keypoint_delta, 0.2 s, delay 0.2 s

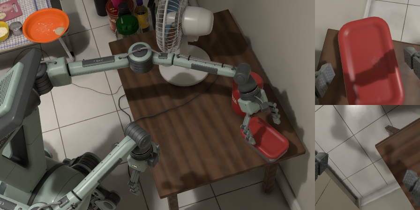R -155 1461 764, 0 100 0, 47 0 88, 116. L 242 1558 966, 32 87 -38, -77 0 -64, 110. Camera 1652, -7 81 58, 100 8 0

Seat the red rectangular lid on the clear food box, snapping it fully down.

R500500500 L499501500533500526471499475
